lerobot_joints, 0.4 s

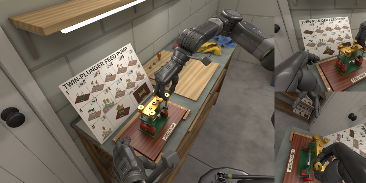R joints 119 51 -97 115 92 -58 22, 478 -123 167, 0 0 -100, 72 70 0, 16, tips 15 31 124, 24 62 125, 7 62 124, -10 40 62, -21 39 56. L joints 82 60 -66 105 105 -45 20, 519 138 152, -13 -60 -79, -89 43 -18, 96, tips 15 12 123, 21 -106 124, 4 -106 125, -13 -107 122, -28 -104 102. Torso joints 193. Base. Camera 426 362 610, 26 -71 -65, -96 -28 -8
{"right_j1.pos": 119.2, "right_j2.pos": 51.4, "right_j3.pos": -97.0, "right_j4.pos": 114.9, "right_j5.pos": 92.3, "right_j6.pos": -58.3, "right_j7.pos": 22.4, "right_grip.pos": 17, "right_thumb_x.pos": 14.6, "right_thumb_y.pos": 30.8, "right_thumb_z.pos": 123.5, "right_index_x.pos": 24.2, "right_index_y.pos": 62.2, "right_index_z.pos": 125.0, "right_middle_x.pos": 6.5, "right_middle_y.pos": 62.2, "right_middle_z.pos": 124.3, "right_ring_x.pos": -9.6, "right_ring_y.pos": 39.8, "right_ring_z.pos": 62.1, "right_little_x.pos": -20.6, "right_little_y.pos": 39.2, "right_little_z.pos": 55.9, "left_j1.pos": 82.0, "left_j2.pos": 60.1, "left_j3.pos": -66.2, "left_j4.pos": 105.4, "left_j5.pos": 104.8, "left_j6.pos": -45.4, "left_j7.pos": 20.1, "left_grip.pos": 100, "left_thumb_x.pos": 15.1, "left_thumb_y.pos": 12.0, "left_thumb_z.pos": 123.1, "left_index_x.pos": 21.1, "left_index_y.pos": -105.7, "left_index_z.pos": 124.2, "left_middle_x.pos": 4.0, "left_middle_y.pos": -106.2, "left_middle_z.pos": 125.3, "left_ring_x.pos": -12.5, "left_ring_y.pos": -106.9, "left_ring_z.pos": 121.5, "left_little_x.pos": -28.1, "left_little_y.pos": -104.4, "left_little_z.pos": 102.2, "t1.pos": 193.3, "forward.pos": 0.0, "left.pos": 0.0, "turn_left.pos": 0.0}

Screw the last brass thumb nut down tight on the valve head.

{"right_j1.pos": 128.0, "right_j2.pos": 39.8, "right_j3.pos": -104.6, "right_j4.pos": 120.5, "right_j5.pos": 74.9, "right_j6.pos": -79.1, "right_j7.pos": 86.7, "right_grip.pos": 2, "right_thumb_x.pos": 16.5, "right_thumb_y.pos": 43.7, "right_thumb_z.pos": 120.2, "right_index_x.pos": 23.0, "right_index_y.pos": 54.1, "right_index_z.pos": 122.4, "right_middle_x.pos": 5.7, "right_middle_y.pos": 56.4, "right_middle_z.pos": 122.4, "right_ring_x.pos": -9.6, "right_ring_y.pos": 40.2, "right_ring_z.pos": 57.8, "right_little_x.pos": -20.8, "right_little_y.pos": 39.8, "right_little_z.pos": 52.7, "left_j1.pos": 82.0, "left_j2.pos": 60.1, "left_j3.pos": -66.2, "left_j4.pos": 105.3, "left_j5.pos": 104.8, "left_j6.pos": -45.4, "left_j7.pos": 20.1, "left_grip.pos": 100, "left_thumb_x.pos": 15.1, "left_thumb_y.pos": 12.0, "left_thumb_z.pos": 123.1, "left_index_x.pos": 21.1, "left_index_y.pos": -105.7, "left_index_z.pos": 124.2, "left_middle_x.pos": 4.0, "left_middle_y.pos": -106.2, "left_middle_z.pos": 125.3, "left_ring_x.pos": -12.5, "left_ring_y.pos": -106.9, "left_ring_z.pos": 121.5, "left_little_x.pos": -28.1, "left_little_y.pos": -104.4, "left_little_z.pos": 102.2, "t1.pos": 193.2, "forward.pos": 0.1, "left.pos": 0.1, "turn_left.pos": 0.0}
